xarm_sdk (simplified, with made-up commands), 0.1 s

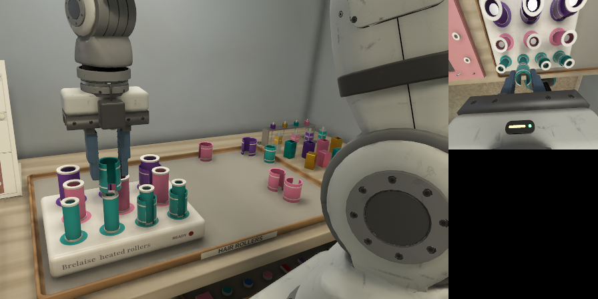R 443 85 156, 1 0 -100, -20 -98 0, 31. Camera -19 276 376, 69 -63 -35, -66 -75 7
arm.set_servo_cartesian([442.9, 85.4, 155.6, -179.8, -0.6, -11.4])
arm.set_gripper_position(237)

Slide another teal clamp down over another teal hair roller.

arm.set_servo_cartesian([443.0, 85.4, 138.4, -179.8, -0.6, -11.5])
arm.set_gripper_position(177)
